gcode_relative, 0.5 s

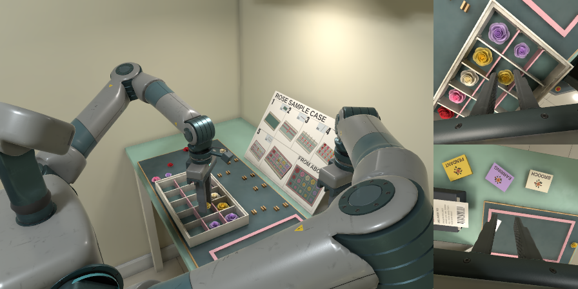R 627 -256 173, 1 0 -100, -99 13 0, 34. L 480 111 66, 0 0 -100, -80 -60 0, 32. Base. Camera 76 -582 727, 48 73 -49, 82 -57 -5

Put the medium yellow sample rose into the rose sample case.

T2 G91 G1 X0.5 Y1.7 Z-1.3 A0.0 B0.0 C0.0 S24.6
